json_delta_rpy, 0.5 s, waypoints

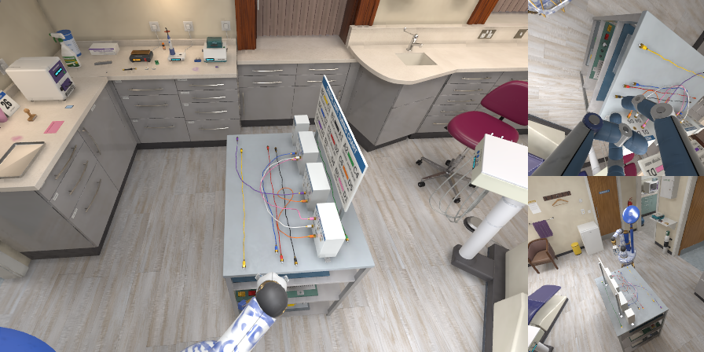R 421 -5 1114, 37 21 -91, 77 47 42, 26, tips 0 28 102, 15 9 147, -15 8 147. Base. Camera 174 -134 1968, 54 37 -75, 58 -82 2

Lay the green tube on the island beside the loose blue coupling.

{"arm": {"position": {"x": 1.5, "y": -1.7, "z": -0.7}, "rotation": {"roll": 0.1, "pitch": 0.1, "yaw": 0.0}, "thumb": {"thumb_x": 0.0, "thumb_y": -0.1, "thumb_z": 0.0}, "index": {"index_x": 0.7, "index_y": 0.1, "index_z": -0.2}, "middle": {"middle_x": -0.6, "middle_y": -0.3, "middle_z": -0.8}}, "base": {"forward": 66.1, "left": -59.6, "turn_left": 0.8}}
